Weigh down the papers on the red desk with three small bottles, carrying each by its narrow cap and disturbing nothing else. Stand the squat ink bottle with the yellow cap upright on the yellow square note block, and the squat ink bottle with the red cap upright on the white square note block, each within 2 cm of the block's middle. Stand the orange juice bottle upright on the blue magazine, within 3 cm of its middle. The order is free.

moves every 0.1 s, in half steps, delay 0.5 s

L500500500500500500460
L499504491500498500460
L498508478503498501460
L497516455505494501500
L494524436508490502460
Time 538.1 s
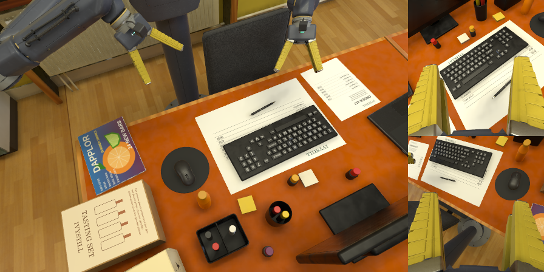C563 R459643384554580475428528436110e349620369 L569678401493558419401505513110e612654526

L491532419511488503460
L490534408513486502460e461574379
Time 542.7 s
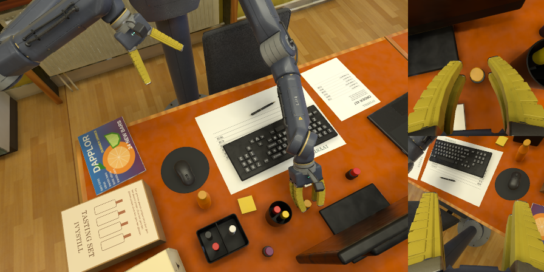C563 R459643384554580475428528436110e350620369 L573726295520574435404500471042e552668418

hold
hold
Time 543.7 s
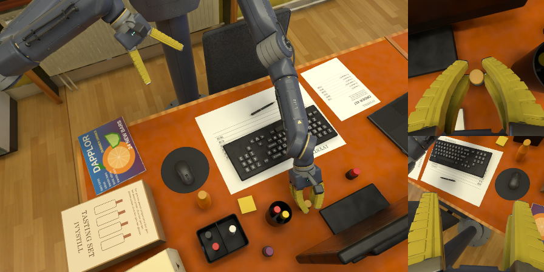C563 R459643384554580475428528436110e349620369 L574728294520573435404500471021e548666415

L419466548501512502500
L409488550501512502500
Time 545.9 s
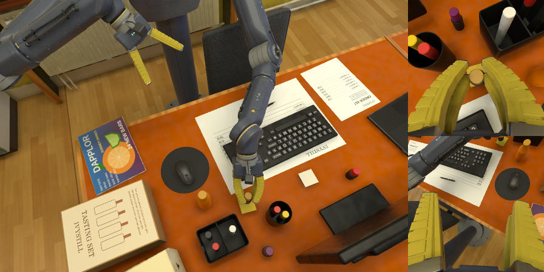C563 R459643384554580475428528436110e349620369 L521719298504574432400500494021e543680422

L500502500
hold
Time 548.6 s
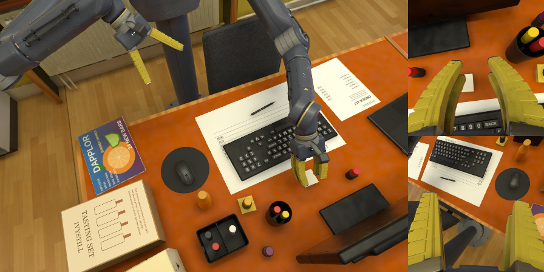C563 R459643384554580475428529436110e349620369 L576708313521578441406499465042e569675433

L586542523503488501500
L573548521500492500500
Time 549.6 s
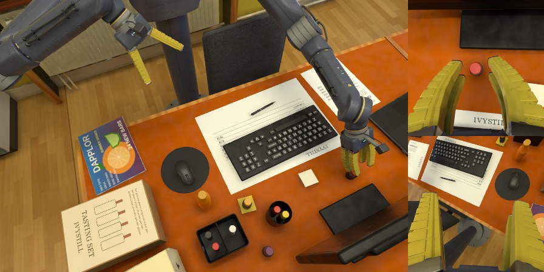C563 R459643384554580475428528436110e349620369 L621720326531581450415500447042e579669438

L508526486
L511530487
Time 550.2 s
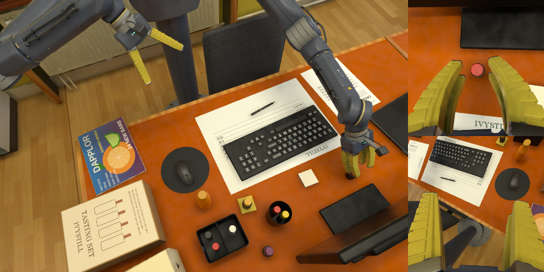C563 R459643384554580475428528436110e349620369 L622722325531581450415500447042e577669436

hold
hold
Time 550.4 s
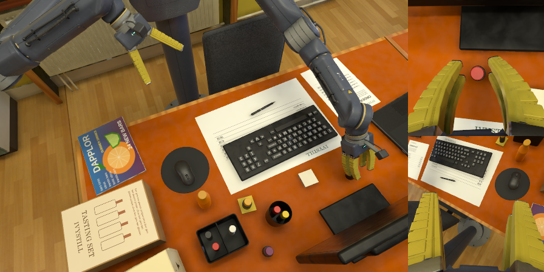C563 R459643384554580475428528436110e349620369 L623726323531581450415500447042e575667433

hold
hold
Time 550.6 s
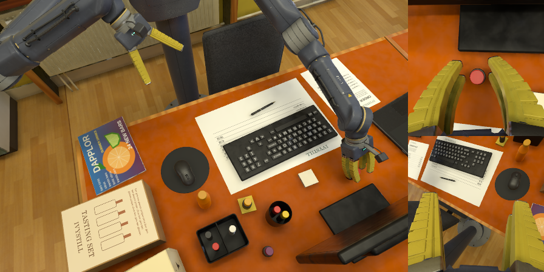C563 R459643384554580475428528436110e350620369 L624728322531581450415500447042e573666430

hold
hold
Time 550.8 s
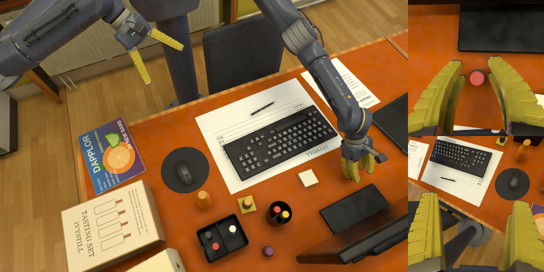C563 R459643384554580475428528436110e349620369 L624729322531581450415500447039e572666430

L501486502
L498468501500500500490
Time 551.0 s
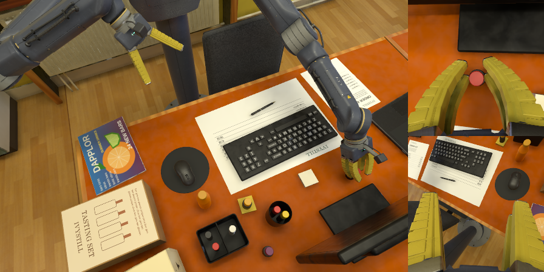C563 R459643384554580475428528436110e349620369 L624729322531581450415500447024e572666430

L485446502500502500500
L463438504501506502500
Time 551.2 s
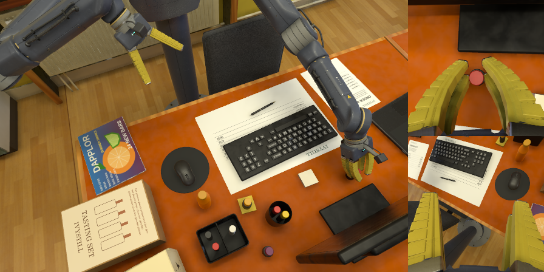C563 R459643384554580475428528436110e349620369 L624728322531581450415500447022e572666430

L431454506501510502500
L404478506498514501500
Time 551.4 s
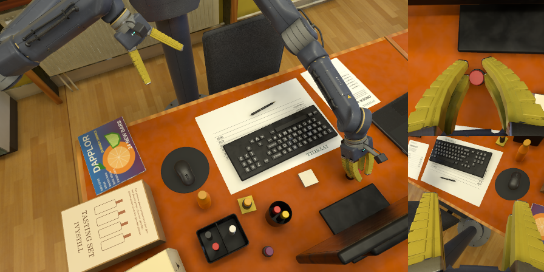C563 R459643384554580475428528436110e349620369 L624728322531581450415500447022e572666430

L390496507500514500500
L390500510501514502500
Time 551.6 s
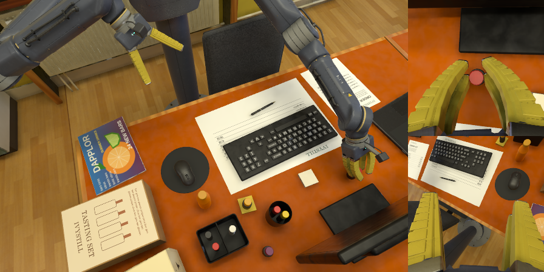C563 R459643384554580475428528436110e349620369 L624725322532580450415500447022e574666431

L393502508501514502500
L402504507501512502500
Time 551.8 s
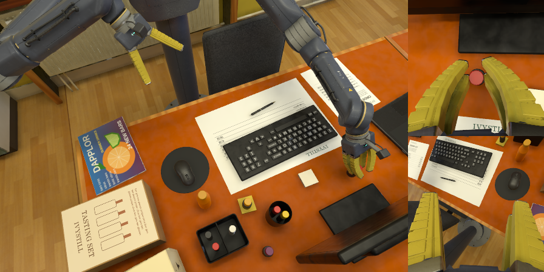C563 R459643384554580475428529436110e349620369 L620718322531581449414501449022e577667435

L423504504501508502500
L448504503
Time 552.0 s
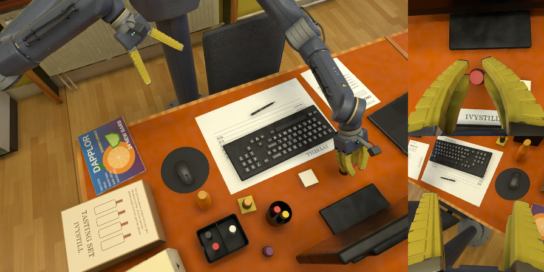C563 R459643384554580475428529436110e349620369 L610716323528580448412500453021e578671439

L475500501
hold
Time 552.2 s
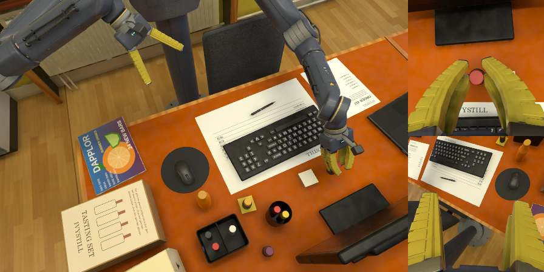C563 R459643384554580475428529436110e349620369 L599715324526580446410500457021e577676441

hold
L500500500
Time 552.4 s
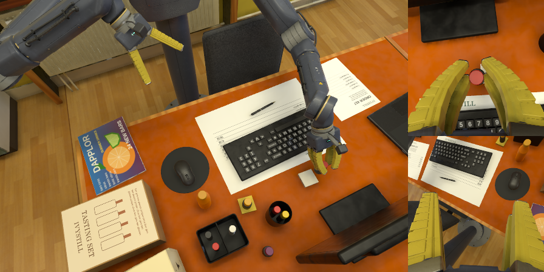C563 R459643384554580475428529436110e349620369 L586716325523580445408500462021e575680443

L499502498
L504510491
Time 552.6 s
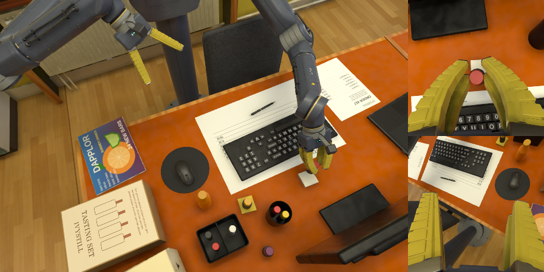C563 R459643384554580475428529436110e349620369 L582716325523581445407500462021e574680443

L508518481
L509530476
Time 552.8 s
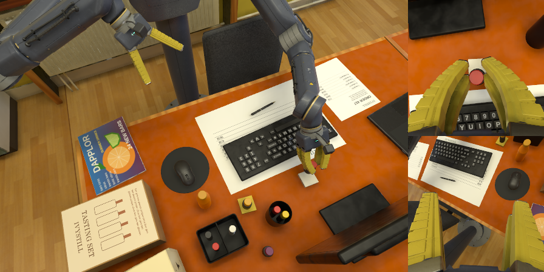C563 R459643384554580475428528436110e349620369 L581716325522581445407500463021e574680443

L508536479
L506534487
L501524495
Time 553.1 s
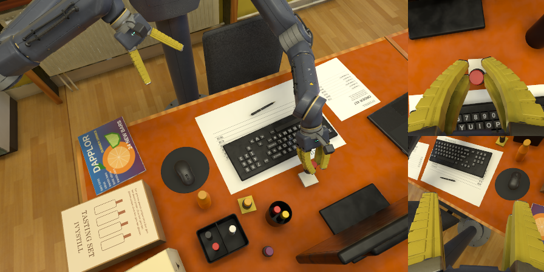C563 R459643384554580475428528436110e349620369 L581716325522581445407500463021e574680442

L500514500
L501506502500500500520
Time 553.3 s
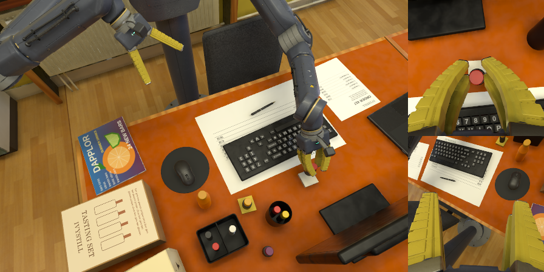C563 R459643384554580475428528436110e349620369 L582718323522581445407500463021e573680441

hold
hold
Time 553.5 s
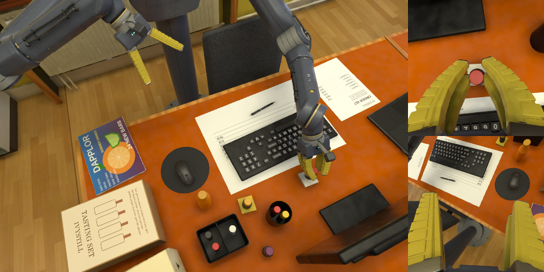C563 R459643384554580475428528436110e349620369 L583722320522581446407500463021e571679439

hold
L500502500
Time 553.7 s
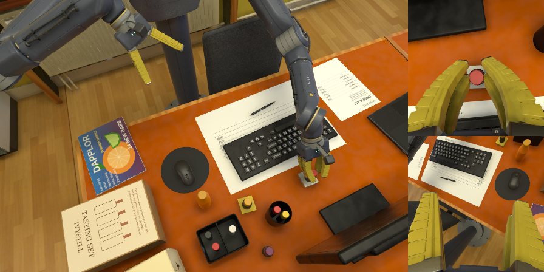C563 R459643384554580475428528436110e350620369 L583725320522581445407500463021e570680438

hold
hold
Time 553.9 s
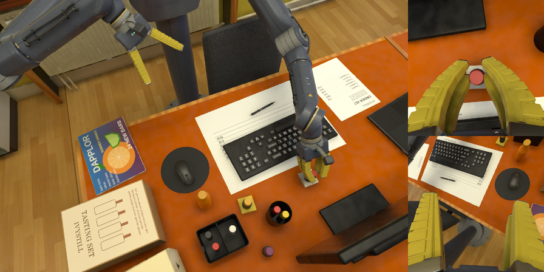C563 R459643384554580475428528436110e349620369 L583725320522581445407500463021e570680438

L500500500
hold
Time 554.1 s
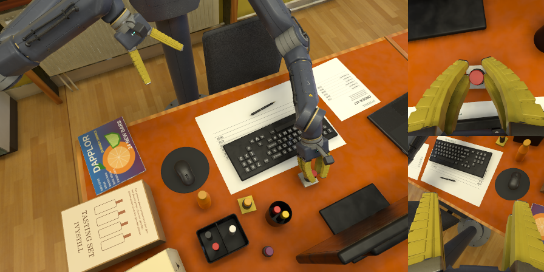C563 R459643384554580475428528436110e349620369 L583725320522581445407500463023e570680438

hold
R503508486500500500460 L499486503
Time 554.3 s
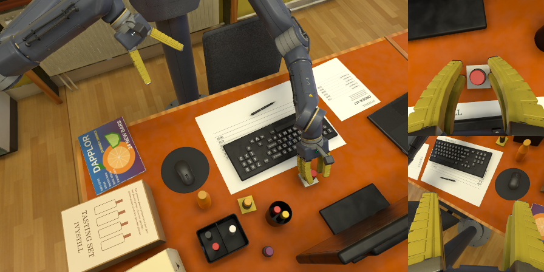C563 R459643384554580475428528436110e349620369 L583725320522581445407500463042e570680438

R506518471499502503460 L497466507
R511530452498502504460 L495442515
R515538435497502507500 L491428524e520496514
R517548420495504508500 L483424542
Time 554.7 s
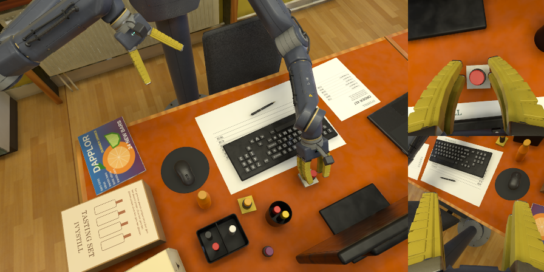C563 R459643384554580475428528436110e349620369 L583725320522581445407500463042e570680438

R519552414495506508460 L476428561
R519552412495506508460 L474436566
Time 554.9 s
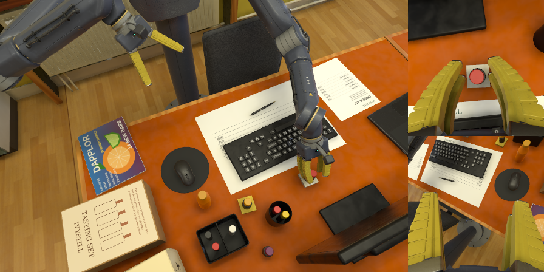C563 R459644382554580475428528436110e349621369 L583723320522581445407500463042e570680439

R519552412495506508472 L477444563
R519554412493506509500 L480462549
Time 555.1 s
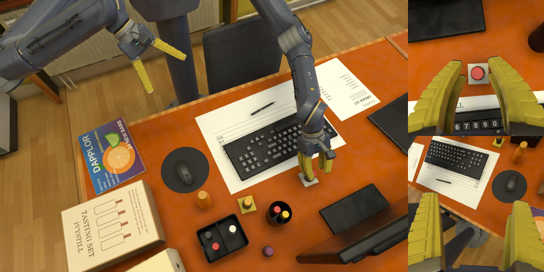C563 R461647376552581474427526437106e350623369 L582716322522581445407500463042e572679440

R519552412493504509500 L487474533
R521552411495504508500 L493488516
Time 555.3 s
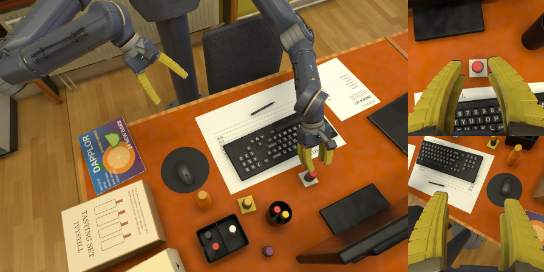C563 R463653367549582472426523437082e351625369 L580708327522580445407500463042e575679443

R519552412495506508500
R519552412493506509500
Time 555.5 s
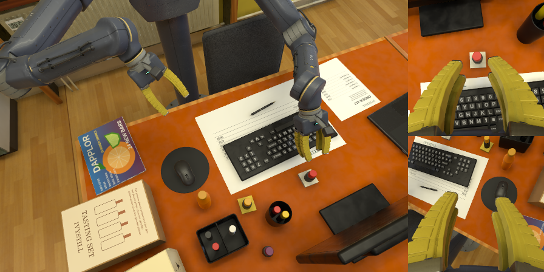C563 R465658358547583470424521439055e353627368 L577702335522580445407500463042e579680447

R519552412493504509500 L500500500
R520556413493504509500
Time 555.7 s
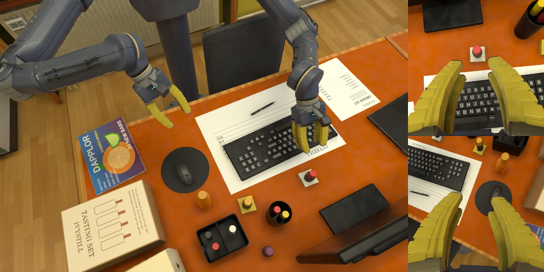C563 R467664348543584468422517440048e356630367 L575698339522580445407500463042e581680450

R523558417494506506500
R526564422494506506500
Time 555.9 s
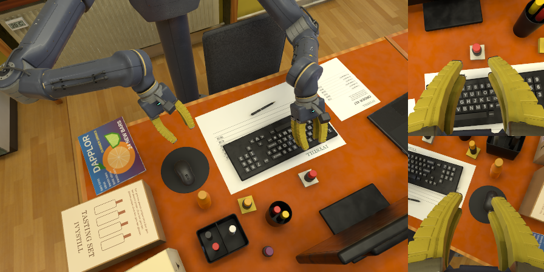C563 R469670339540585467421514440048e359632366 L575697341522581445407500463042e582680451

R526566426493504509500
R527568435495504508500
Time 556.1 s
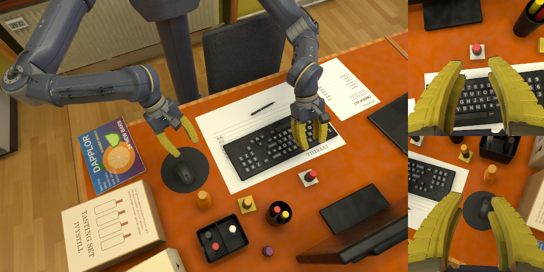C563 R471676329537586464419510442048e364634365 L575697341522581445407500463042e582680451

R525564448496504505500
R518552464
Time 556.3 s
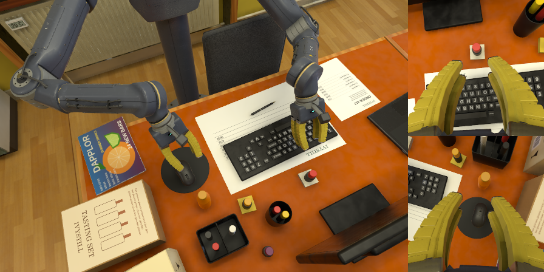C563 R474682320534586463418507443048e369636364 L575697341522581445407500463042e582680451

R514536477
R507516489
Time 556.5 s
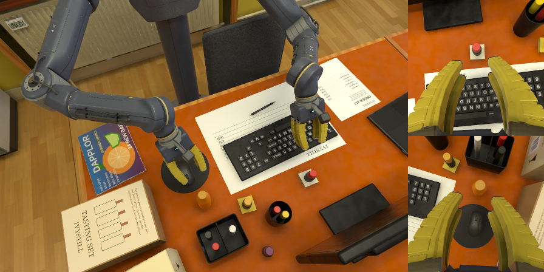C563 R476689312531587461417504444048e375639363 L575697341522581445407500463042e582680451

hold
hold
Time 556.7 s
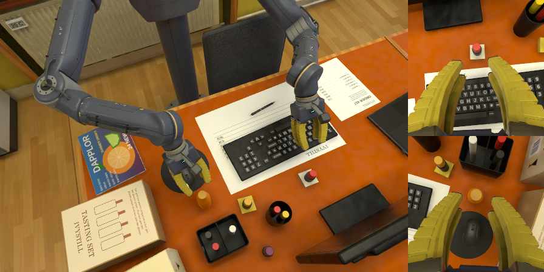C563 R479696305528587460416501445048e382642362 L575697341522581445407500463042e582680451

hold
R506514494
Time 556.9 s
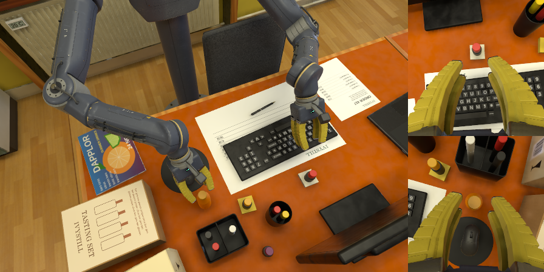C563 R481702302527587459416500445048e386645363 L575697341522581445407500463042e582680451

R510528489
R512532488
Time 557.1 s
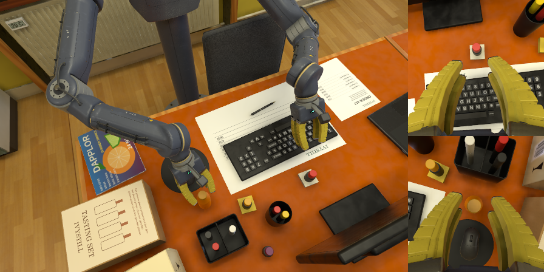C563 R482703301527587459416500446048e388646363 L575697341522581445407500463042e582680451

R507524489498500501469
R504516495
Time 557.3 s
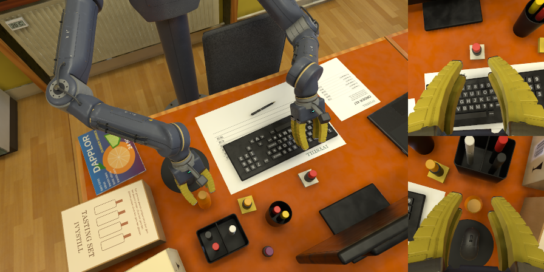C563 R482703301527587458416500446048e388647363 L575697341522581445407500463042e582680451

R502510499
hold
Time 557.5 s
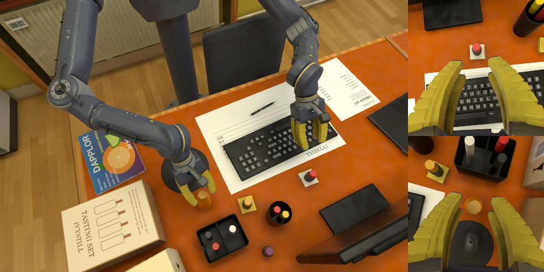C563 R483706300527587459416500445048e390648363 L575697341522581445407500463042e582680451

hold
hold
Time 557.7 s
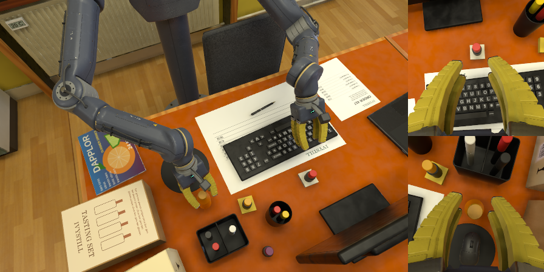C563 R483708299527587458416500446048e391649364 L575697341522581445407500463042e582680451

hold
hold
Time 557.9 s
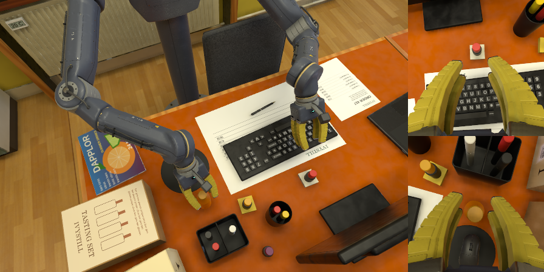C563 R484709299527587458416500445043e392650364 L575697341522581445407500463042e582680451

hold
R500488500
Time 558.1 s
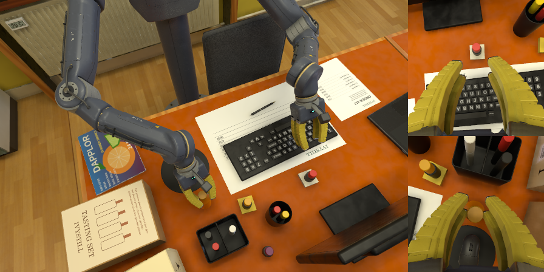C563 R484710299527587458416499445027e392650364 L575697341522581445407500463042e582680451

R500468500
R500438500501502497490
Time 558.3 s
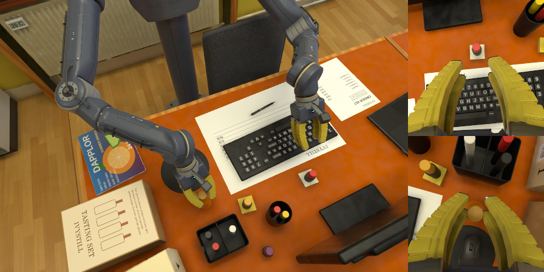C563 R484709299527587458416499445026e392650364 L575697341522581445407500463042e582680451

R497416502
R478414513500502500500
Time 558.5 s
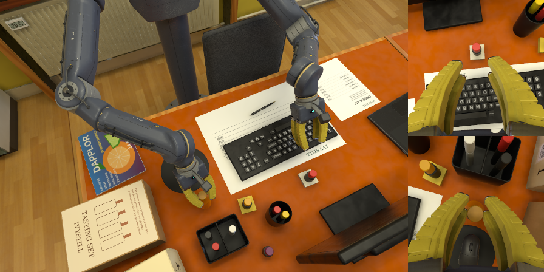C563 R484709299527587458416499445026e392650364 L575697341522581445407500463042e582680451

R452426529501504502500
R430450542
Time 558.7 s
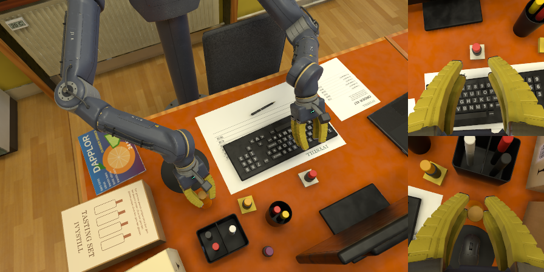C563 R484708299527587458416499445025e392650364 L575697341522581445407500463042e582680451

R415472548502504499500
R408490553502504499500
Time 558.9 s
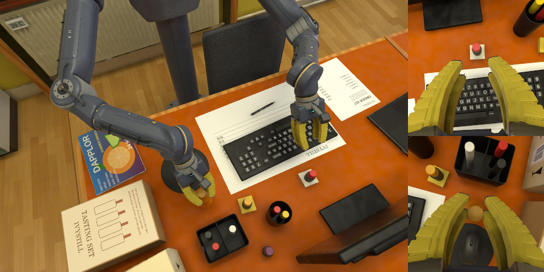C563 R483698299527586458416500446025e390644362 L575697341522581445407500463042e582680451

R406498554501504502500
R407500555501504502500
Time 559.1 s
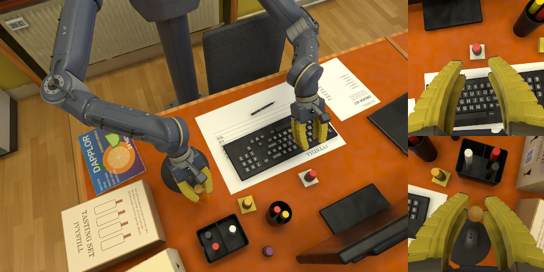C563 R480691301527586457415500447025e388641362 L575697341522581445407500463042e582680451

R407500555503504501500
R406500554502506499500
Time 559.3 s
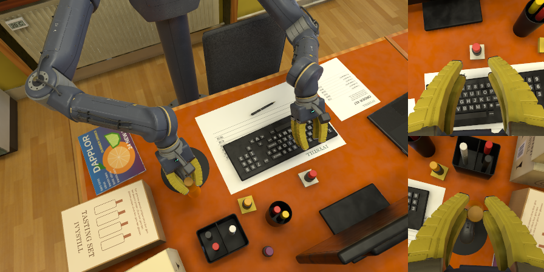C563 R472687305526586457415500448025e379637362 L575697341522581445407500463042e582680451

R406502554
R407502555501504502500
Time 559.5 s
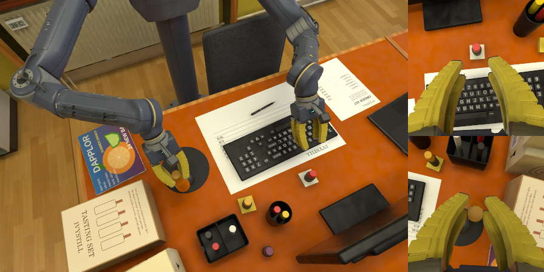C563 R460686312525586456413500450025e363637365 L575697341522581445407500463042e582680451

R406500554501504502500e414484551
R408502553503504501500e414484558
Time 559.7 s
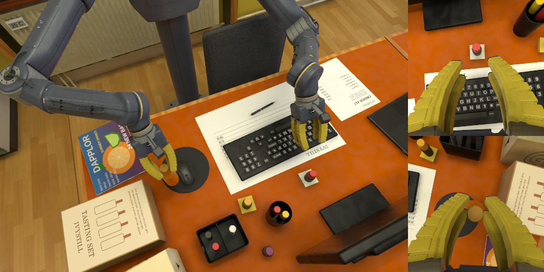C563 R452686317525586456413500451025e358636367 L575697341522581445407500463042e582680451

R407502555503504501500e415486565
R407500555500504500500e416486571
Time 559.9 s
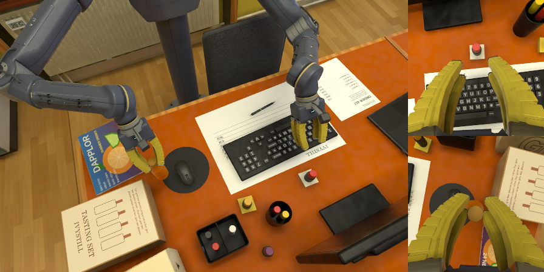C563 R442686322524586455412500453025e348636371 L575697341522581445407500463042e582680451

R407500555500504500500
R406502554503504501500
